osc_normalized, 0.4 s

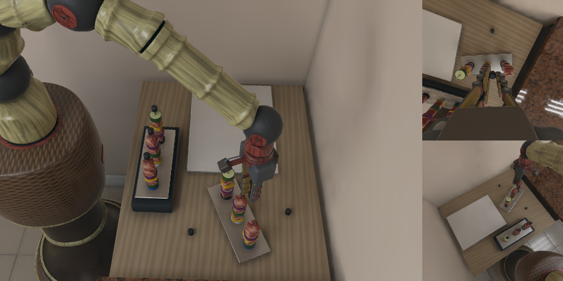R 622 -286 214, 2 0 -100, 23 -97 1, 16. Base. Camera 439 -770 1138, 9 58 -81, 99 -13 1

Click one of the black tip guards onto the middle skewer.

[-0.110, 0.115, -0.051, 0.000, 0.000, 0.000, 0.86, 0.000, 0.000, 0.000]
